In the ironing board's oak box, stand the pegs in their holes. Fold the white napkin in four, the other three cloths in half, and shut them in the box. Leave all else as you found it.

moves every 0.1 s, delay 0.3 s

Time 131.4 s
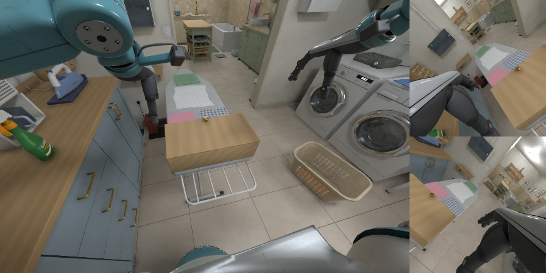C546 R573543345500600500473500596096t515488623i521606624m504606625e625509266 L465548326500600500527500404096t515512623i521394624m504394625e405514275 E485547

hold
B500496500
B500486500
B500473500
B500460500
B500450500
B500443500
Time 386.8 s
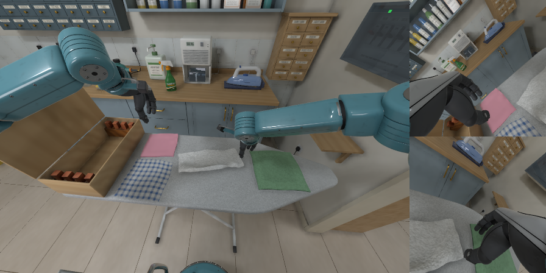C542 R543606344498600497572503569049t515515624i521579625m504579625e583527294 L451558344500600504493504400036t515479624i521428626m504428625e387535288 E506543

R503499498500516499500 L487475501504501499500
R504499498500516499500 L486475501505501500500
R504500498501516499500 L486476501505500500500
R503500498501515499500 L486475501504500500500
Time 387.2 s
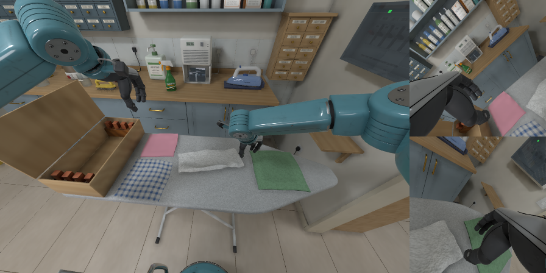C542 R544606343499600498584502554049t515515624i521579625m504579625e580528295 L446549345501600509493509401036t515479624i521428626m504428625e384533285 E506543

R503500498501515499500 L487476501504501500500
R504500498501515499500 L487477501504501500500
R504500498500514499500e492501502 L487478501504500500500
R502500499500511499500 L491483500503500499500
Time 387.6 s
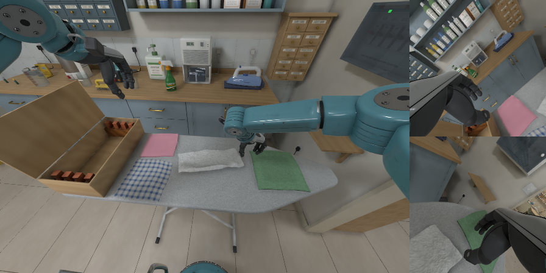C542 R546606342500600500595500532049t515515624i521579625m504579625e577530296 L440538345501599515492515402036t515479624i521428626m504428625e382530282 E506543

R501499499500507499500 L494489500
hold
R501500500500501500500
hold
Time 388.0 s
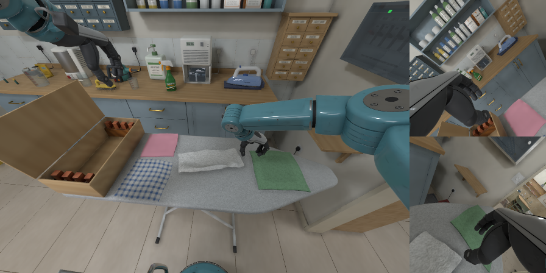C542 R547606342501600500599499515049t515515624i521579625m504579625e574531296 L435530346502598520491520402036t515479624i521428626m504428625e380528280 E506543

L500500500
B500501500
B500508500
B500522500
B501537500
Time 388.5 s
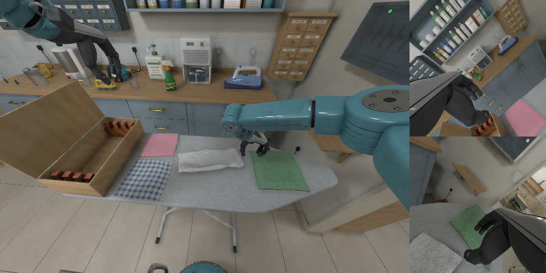C542 R547606341501600500599499513049t515515624i521579625m504579625e574532297 L435529346502598520491520402036t515479624i521428626m504428625e380528280 E506543

B501548500
B501555500
B501556500
B501553500
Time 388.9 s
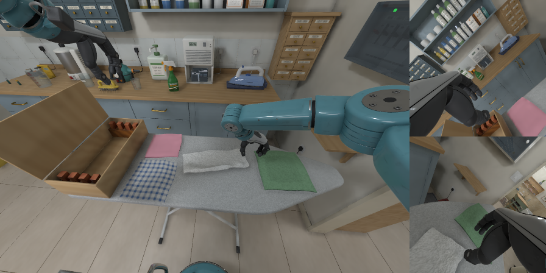C542 R547606341501600500599499513049t515515624i521579625m504579625e571532297 L435529346502598520492520402036t515479624i521428626m504428625e377528280 E506543

B501545500
B500533500
B500518500
hold
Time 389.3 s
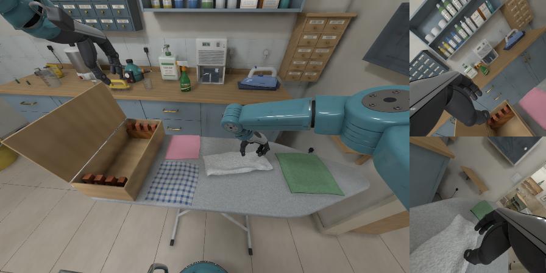C542 R547606341502600500599498513049t515515624i521579625m504579625e572532297 L435529346502598520491520402036t515479624i521428626m504428625e379528280 E506543

hold
hold
R499500500
hold
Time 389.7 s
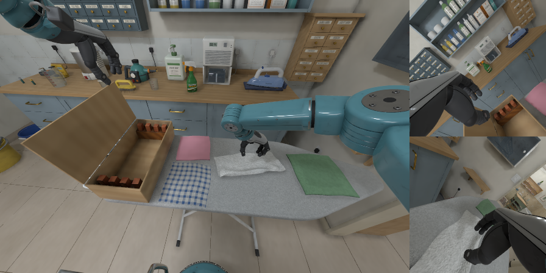C542 R547606341502600500599498513049t515515624i521579625m504579625e574532297 L435529346503598520491520402036t515479624i521428626m504428625e381528280 E506543

hold
hold
hold
hold
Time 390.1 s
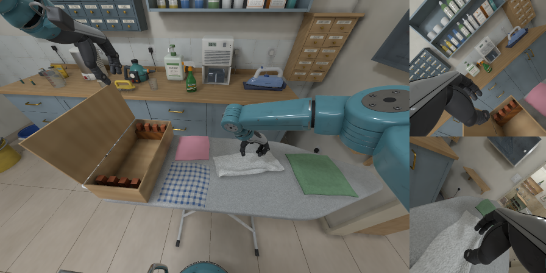C542 R547606341501600500599499513049t515515624i521579625m504579625e574532297 L435529346502598520491520402036t515479624i521428626m504428625e381528280 E506543

R500502500
R500504500
R500507500
R500510500500499500500
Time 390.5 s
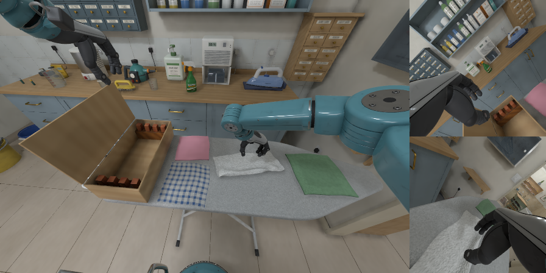C542 R547606341501600500599499513049t515515624i521579625m504579625e574532297 L435529346502598520491520402036t515479624i521428626m504428625e380528280 E506543

R500512499
R500512499
R500512500
R500512500500499500500
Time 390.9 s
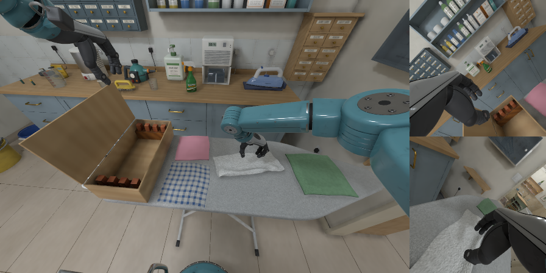C542 R547609341502600500599499513049t515515624i521579625m504579625e574533297 L435529346502598520491520402036t515479624i521428626m504428625e380528280 E506543

R500513499
R500513499
R500512500
R500512500500499500500
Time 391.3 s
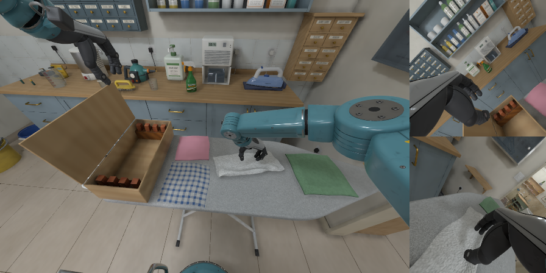C542 R547614341501600500599499514049t515515624i521579625m504579625e573537297 L435529346502598520491520402036t515479624i521428626m504428625e380528280 E506543

R500512500
R500511500
R500508500
R500505500
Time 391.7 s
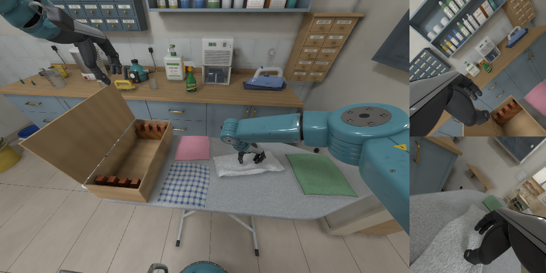C542 R547620341502600500599499515049t515515624i521579625m504579625e572541297 L435529346502598520491520402036t515479624i521428626m504428625e380528280 E506543

hold
hold
hold
Rt500503500i500498500
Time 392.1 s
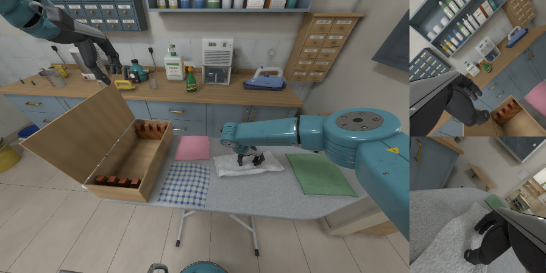C542 R547622341501600500599499516049t515515624i521579625m504579625e572542297 L435529346502598520491520402036t515479624i521428626m504428625e380528280 E506543

R500503499t501512499i500493500m500497500
Rt502520497i500488499m500494499
Rt502521496i500488498m500493499
R501503500t501519496i500489498m500492499
Rt500507499i500493499m500494500
